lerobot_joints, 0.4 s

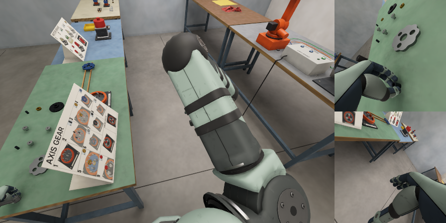R joints 122 -2 -53 127 -56 28 -19, 419 -378 173, 0 1 -100, 98 -17 0, 81, tips 13 -10 103, 18 89 104, 3 90 105, -11 90 102. L joints 96 42 22 71 3 6 -41, 581 411 20, 0 -1 -100, -99 -12 0, 9, tips 12 -28 105, 20 -51 105, 5 -50 106, -8 -34 55. Torso joints 800. Base. Head -33 49. Camera 120 -42 730, 55 -36 -76, -55 -84 0
{"right_j1.pos": 122.3, "right_j2.pos": -2.2, "right_j3.pos": -53.2, "right_j4.pos": 127.0, "right_j5.pos": -55.8, "right_j6.pos": 27.7, "right_j7.pos": -19.1, "right_grip.pos": 100, "right_thumb_x.pos": 12.5, "right_thumb_y.pos": -10.4, "right_thumb_z.pos": 103.3, "right_index_x.pos": 17.7, "right_index_y.pos": 89.0, "right_index_z.pos": 104.3, "right_middle_x.pos": 3.3, "right_middle_y.pos": 89.6, "right_middle_z.pos": 105.3, "right_ring_x.pos": -10.5, "right_ring_y.pos": 89.9, "right_ring_z.pos": 102.2, "left_j1.pos": 96.3, "left_j2.pos": 42.5, "left_j3.pos": 22.3, "left_j4.pos": 71.4, "left_j5.pos": 3.0, "left_j6.pos": 6.5, "left_j7.pos": -41.1, "left_grip.pos": 12, "left_thumb_x.pos": 12.4, "left_thumb_y.pos": -28.4, "left_thumb_z.pos": 104.7, "left_index_x.pos": 20.3, "left_index_y.pos": -50.9, "left_index_z.pos": 105.5, "left_middle_x.pos": 5.2, "left_middle_y.pos": -49.7, "left_middle_z.pos": 105.7, "left_ring_x.pos": -8.4, "left_ring_y.pos": -34.1, "left_ring_z.pos": 55.4, "t1.pos": 799.6, "forward.pos": 0.0, "left.pos": 0.0, "turn_left.pos": 0.0, "pan.pos": -33.3, "tilt.pos": 48.9}

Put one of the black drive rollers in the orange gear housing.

{"right_j1.pos": 122.3, "right_j2.pos": -2.1, "right_j3.pos": -53.2, "right_j4.pos": 127.0, "right_j5.pos": -55.8, "right_j6.pos": 27.7, "right_j7.pos": -19.1, "right_grip.pos": 100, "right_thumb_x.pos": 12.5, "right_thumb_y.pos": -10.3, "right_thumb_z.pos": 103.3, "right_index_x.pos": 17.8, "right_index_y.pos": 89.0, "right_index_z.pos": 104.3, "right_middle_x.pos": 3.3, "right_middle_y.pos": 89.6, "right_middle_z.pos": 105.3, "right_ring_x.pos": -10.6, "right_ring_y.pos": 89.9, "right_ring_z.pos": 102.2, "left_j1.pos": 96.3, "left_j2.pos": 42.5, "left_j3.pos": 22.3, "left_j4.pos": 71.4, "left_j5.pos": 3.0, "left_j6.pos": 6.5, "left_j7.pos": -41.1, "left_grip.pos": 0, "left_thumb_x.pos": 12.9, "left_thumb_y.pos": -34.8, "left_thumb_z.pos": 103.1, "left_index_x.pos": 19.6, "left_index_y.pos": -46.1, "left_index_z.pos": 104.3, "left_middle_x.pos": 5.3, "left_middle_y.pos": -44.4, "left_middle_z.pos": 104.2, "left_ring_x.pos": -8.4, "left_ring_y.pos": -34.2, "left_ring_z.pos": 55.3, "t1.pos": 799.7, "forward.pos": 0.0, "left.pos": 0.0, "turn_left.pos": 0.0, "pan.pos": -33.3, "tilt.pos": 48.9}
